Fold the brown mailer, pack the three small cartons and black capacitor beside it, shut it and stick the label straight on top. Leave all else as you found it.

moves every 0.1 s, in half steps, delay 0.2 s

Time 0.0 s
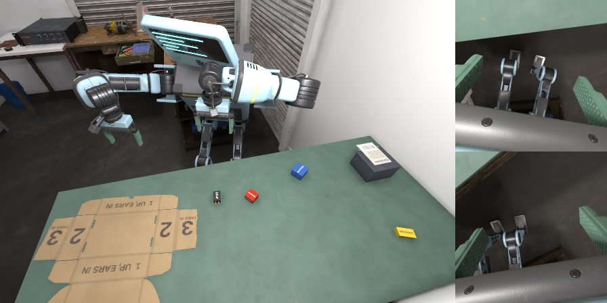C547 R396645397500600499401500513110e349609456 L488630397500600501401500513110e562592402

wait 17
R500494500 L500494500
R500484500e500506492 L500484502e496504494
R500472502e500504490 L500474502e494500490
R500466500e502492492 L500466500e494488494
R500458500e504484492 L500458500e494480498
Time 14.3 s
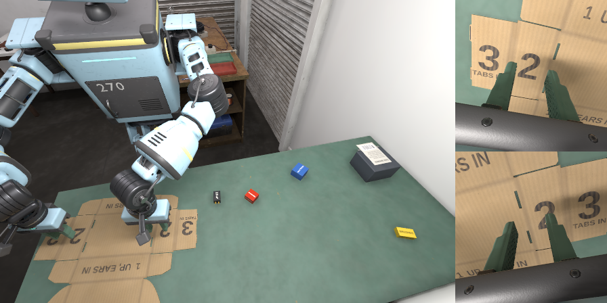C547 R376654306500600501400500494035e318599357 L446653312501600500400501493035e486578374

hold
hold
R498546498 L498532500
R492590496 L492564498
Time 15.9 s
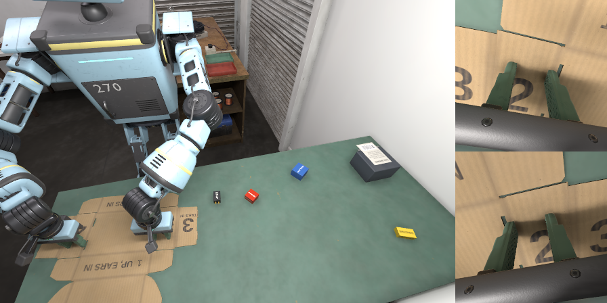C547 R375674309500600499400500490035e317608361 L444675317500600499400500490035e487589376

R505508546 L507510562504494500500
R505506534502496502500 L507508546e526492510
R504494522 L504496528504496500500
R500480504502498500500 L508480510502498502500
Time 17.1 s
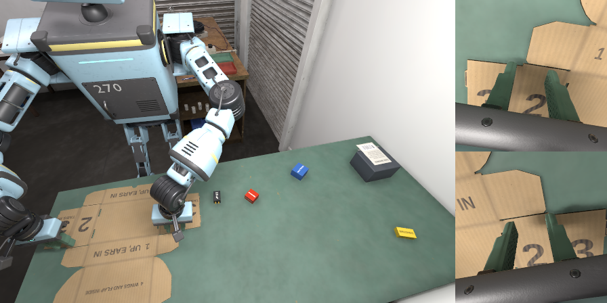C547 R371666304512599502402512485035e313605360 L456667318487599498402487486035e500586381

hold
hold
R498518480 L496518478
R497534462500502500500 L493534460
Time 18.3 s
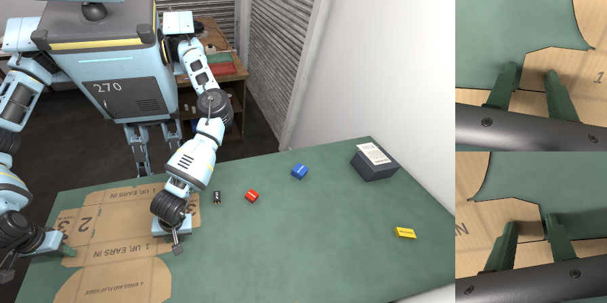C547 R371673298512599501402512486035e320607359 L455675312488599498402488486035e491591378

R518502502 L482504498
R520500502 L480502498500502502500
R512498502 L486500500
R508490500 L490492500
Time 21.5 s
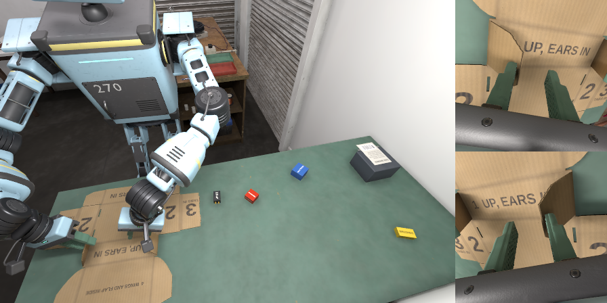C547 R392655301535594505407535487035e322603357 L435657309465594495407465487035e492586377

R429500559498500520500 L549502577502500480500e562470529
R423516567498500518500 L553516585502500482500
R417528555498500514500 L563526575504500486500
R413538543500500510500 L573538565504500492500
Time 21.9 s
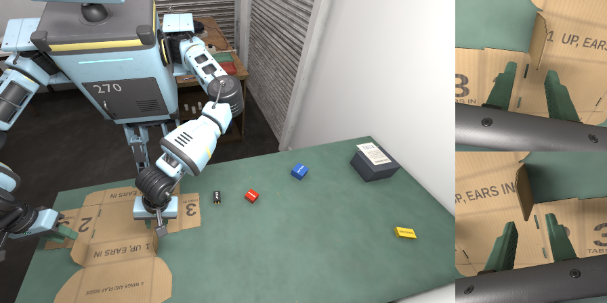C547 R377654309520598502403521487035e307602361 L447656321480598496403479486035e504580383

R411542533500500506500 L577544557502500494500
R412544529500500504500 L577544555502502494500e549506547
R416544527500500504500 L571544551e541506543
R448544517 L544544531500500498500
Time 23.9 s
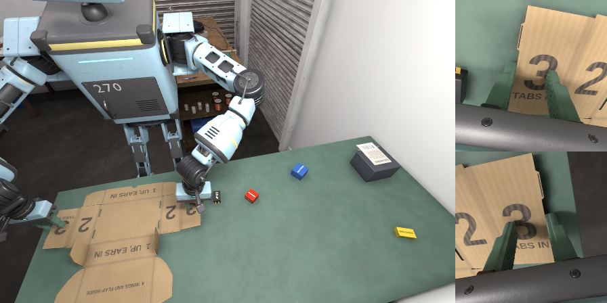C547 R351669321511599502402511486036e289606372 L468671340489599498402489486036e518583395

R542454505502498482500 L458452493498500518500e506484502
R550460507502500480500 L450460493498500520500e500488498
R558470507502500480500 L442468491496502522500
R562480509504500480500 L438480491496502522500
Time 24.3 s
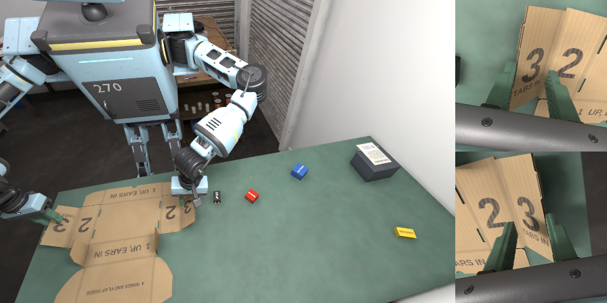C547 R357660322520598503403520486036e288604371 L462661339480598497403480485036e520580396

R560492507504500480500 L440494491498500518500
R554502507502500482500 L446502491500500516500
R544508505500500484500 L454510493498500516500
R534508505500500490500 L466508497
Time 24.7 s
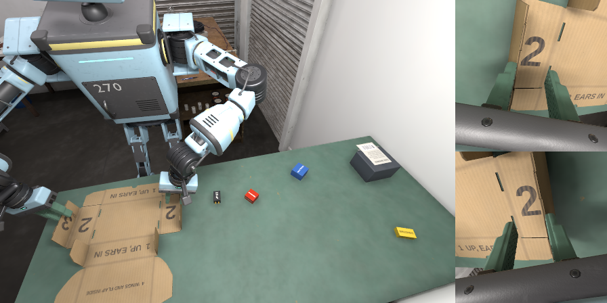C547 R369656324533594505407533487035e292606370 L451657337467594495407467486035e517582394

R514488506500500506500 L484488506502500494500
R494470512498500520500 L500470516504500480500e490462486
R479488536496500522500 L507488538502500478500e498466494
R471524560496500520500 L509526564502500482500e508490506
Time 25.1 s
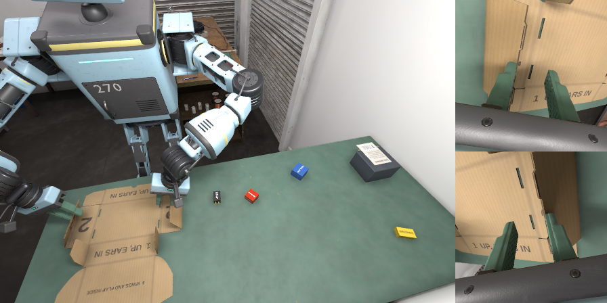C547 R374654325533594505407533487035e294605369 L445656337467594495407466486035e516580392

R469544572498500518500 L509546578504500484500
R471544568498500514500 L507544574502500486500
R471548570500500514500e474508526 L507548574502500486500
R473546564500500512500e478508522 L507548570502500486500
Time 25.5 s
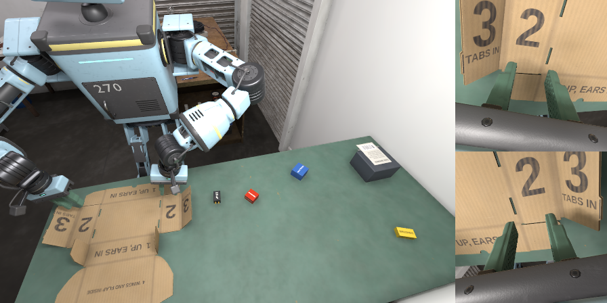C547 R368659338519598502403519486035e288607373 L447661351480598497403480486035e518580394

R481544540e488512518 L503546544
R494544514500498502500 L502544516
R500534500 L500534498
R500526500 L500526498
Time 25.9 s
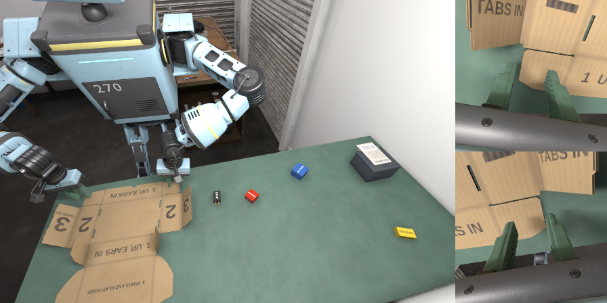C547 R363669349512599502402512486035e285609377 L448671363488599498402488486035e518584394

R500514500 L500512500
hold
hold
R510502502 L488504504
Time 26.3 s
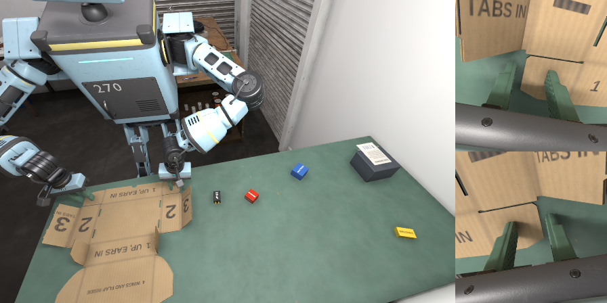C547 R363674348512599501402512485035e286611378 L448675363488599498402488486035e517585394

R520502504500498500500 L478504504500498500500
R520502504 L478502504
R510500502 L486500504
R506492502 L490492502
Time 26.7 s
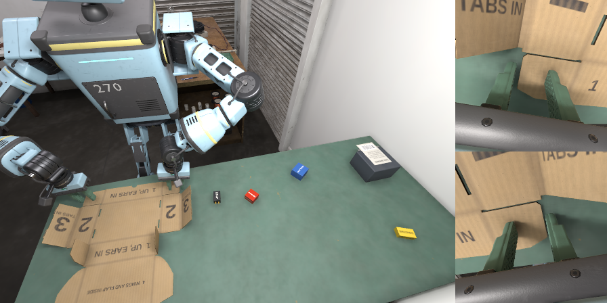C547 R365674349511599501402511485036e288612376 L447675363490599498402489485036e515586392

R506482502 L490484502
R510472500 L490472498e502482498
R514466502 L486466498500500506500e502478498
R522458502502500490500 L478456496500500510500
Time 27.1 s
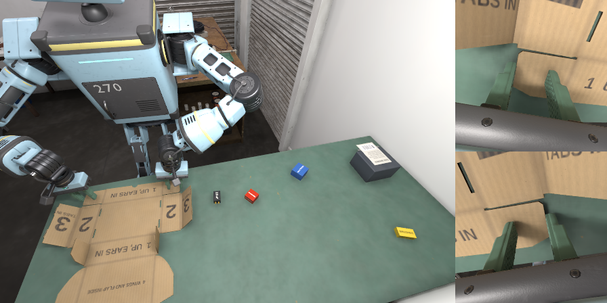C547 R365671349511599501402511485036e288611376 L446673363490599498402489485036e516584392

R532452504502500484500 L468450496498500516500
R542456507504500480500 L458454493498500520500
R550462509504500480500 L452462493498500520500
R558472509504500480500 L444472493498500520500
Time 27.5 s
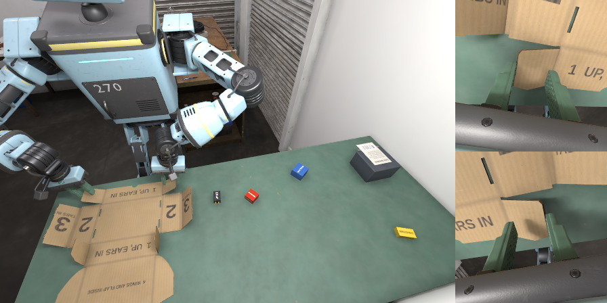C547 R369662350517599502403517485036e288608375 L442663363483599497403483484036e517580393

R562482511504500478500e518508490 L438482491498502522500
R564496509502500478500 L436496491498502522500
R560508509502500480500 L440508491498500520500e482520486
R556522509504500480500 L444522493498500520500e480526488
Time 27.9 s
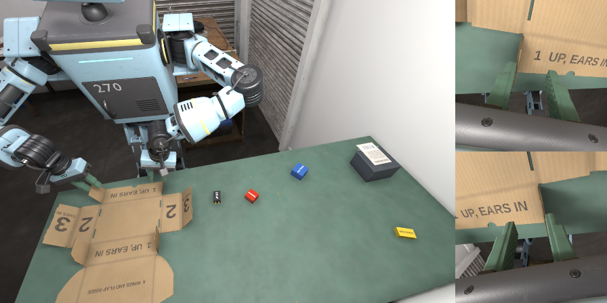C547 R381655352530595504406531486035e292610372 L431656361470595495406469486035e515582391

R550532507504500482500 L450532495498500518500
R540540505502500484500 L460540495498500516500
R532542504502500484500 L468544496498500516500
R524534502502500486500 L476534496498500514500
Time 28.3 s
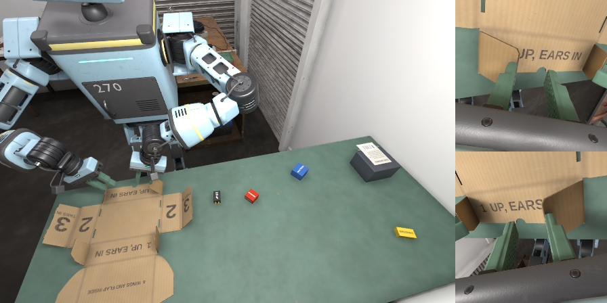C547 R392660353543590507411543486035e296616374 L419660359457590493411457486035e511588389

R516530502500500490500 L482530498498500510500
R510524502 L490524498
R506514502 L496514500
R498492500500500502500 L504492500500500498500
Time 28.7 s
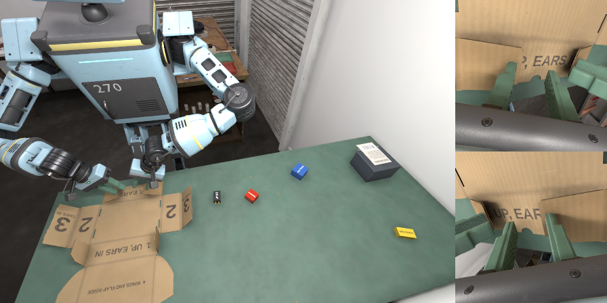C547 R397667354550586507415551487035e297620376 L414668358449586492415449487035e509594389

R488472498500500506500 L512470502502500494500
R474458496498500512500 L524456504502500488500e512458496
R462456493498500516500 L536456507502500484500e514452498
R450462491498500520500 L550464509502500480500
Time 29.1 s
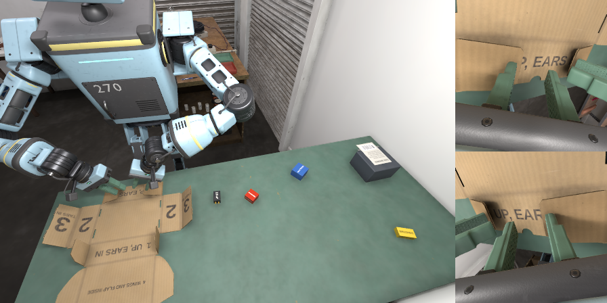C547 R395664354548588507414548486035e296617375 L416664359452587493414451486035e510590389

R442470489498500522500 L560470509504500478500
R436476491498500520500 L564476511504500480500
R436480495498500520500 L562484505504500480540
R456488523496500526500 L542504473504500476540
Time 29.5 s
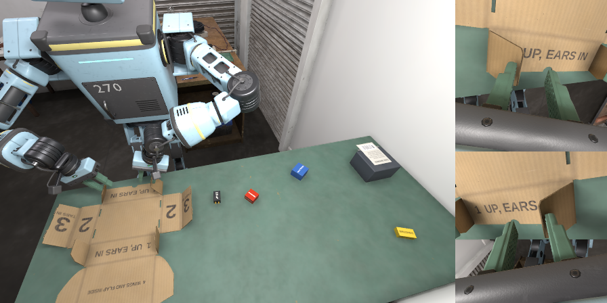C547 R384656352534594505407535486035e291610373 L427657360466594494407465486035e515581392

R477494554496500532465e520488480 L523522438504500470540e447486453
R487500566495500536500 L511532420506500468540e427492441
R489506562495498534500 L511534416504500470532e423502447
R493540536496500522500 L511538418502500478500e433514459
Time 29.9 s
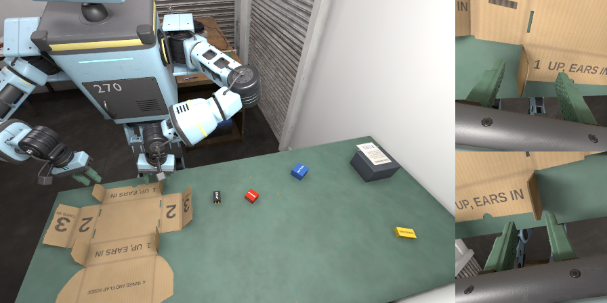C547 R376653359514599502402515485022e293607370 L435658352484599497402484485075e507578384

R498568510498500512500 L513540420502500484500e438522467
R500554500 L513546422e446530475
R502518498 L511540424498500496500
L509526456
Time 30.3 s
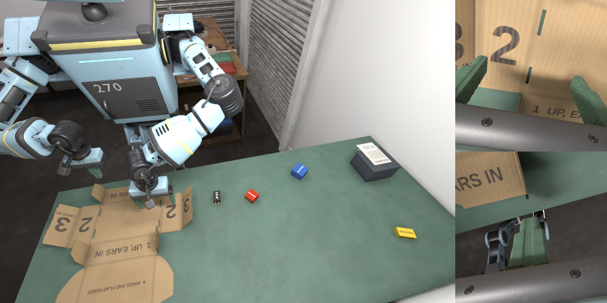C547 R375663366499600500401499485000e298612370 L438667334499600501401499485100e493583377

R500500500 L502510486
hold
hold
hold
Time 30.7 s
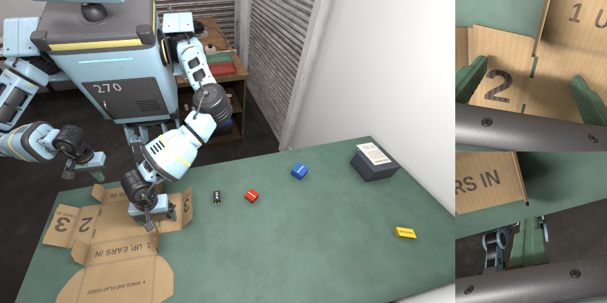C547 R375664365500600500401500484000e298612370 L439671327500600500401500485100e489585376

hold
R502508496 L502508500500498500510
R504516492 L502518500
R504514484 L502530500
